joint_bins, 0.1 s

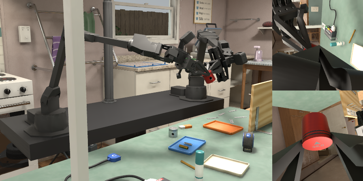R joints 37 19 82 53 24 -61, 517 -45 289, 49 77 -40, -85 52 -3, 37. L joints 34 23 83 83 43 -21, 480 21 280, 19 -94 -27, 20 30 -93, 0. Camera 1182 -918 429, -76 62 -19, 63 78 0

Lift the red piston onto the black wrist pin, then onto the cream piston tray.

127 130 128 114 126 144 103 123 117 140 129 131 125 0
